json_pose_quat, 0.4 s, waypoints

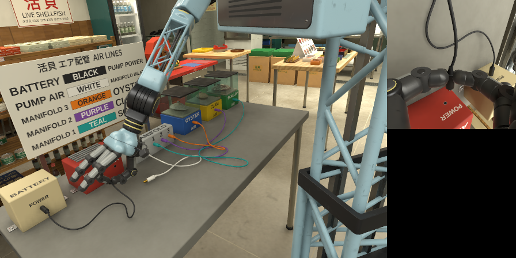R 338 545 68, -23 55 -81, -43 69 59, 5, tips 0 -16 156, 30 97 176, 0 12 159, -30 95 177. Base. Camera -368 440 517, 89 -22 -41, -28 -96 -8
{"arm": {"position": [0.338, 0.545, 0.068], "rotation": [0.042, 0.247, -0.917, -0.309], "gripper": 0.005, "thumb": [0.000, -0.016, 0.156], "index": [0.030, 0.097, 0.176], "middle": [0.000, 0.012, 0.159], "ring": [-0.030, 0.095, 0.177]}, "base": [0.000, 0.000, 0.000]}

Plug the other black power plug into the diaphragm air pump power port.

{"arm": {"position": [0.375, 0.574, 0.045], "rotation": [0.061, 0.273, -0.901, -0.331], "gripper": 0.000, "thumb": [0.000, 0.001, 0.145], "middle": [0.000, -0.017, 0.139], "ring": [-0.030, 0.095, 0.176]}, "base": [0.000, 0.000, -0.001]}
